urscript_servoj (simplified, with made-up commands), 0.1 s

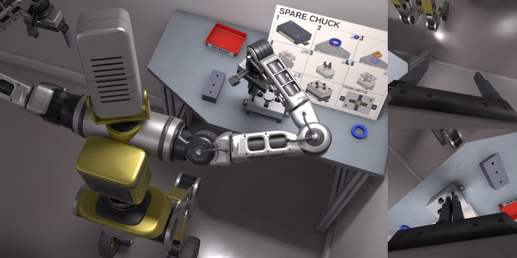R joints 127 73 -108 123 -72 99 -105, 337 -298 135, 1 0 -100, 43 90 1, 4. L joints 14 115 16 118 127 -103 33, 278 352 234, 0 0 -100, 0 100 0, 110. Torso joints 302. Base. Camera -487 -399 1408, 44 17 -88, 31 -95 -2
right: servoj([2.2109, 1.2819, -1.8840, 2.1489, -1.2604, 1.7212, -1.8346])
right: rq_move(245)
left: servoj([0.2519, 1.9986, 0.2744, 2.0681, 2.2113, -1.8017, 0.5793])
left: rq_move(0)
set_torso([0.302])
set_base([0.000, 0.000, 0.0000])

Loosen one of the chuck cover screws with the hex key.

right: servoj([2.2326, 1.2807, -1.9078, 2.1394, -1.2565, 1.7278, -2.3525])
right: rq_move(255)
left: servoj([0.2494, 2.0029, 0.2781, 2.0648, 2.2147, -1.8023, 0.5780])
set_torso([0.301])
set_base([0.000, 0.000, -0.0002])
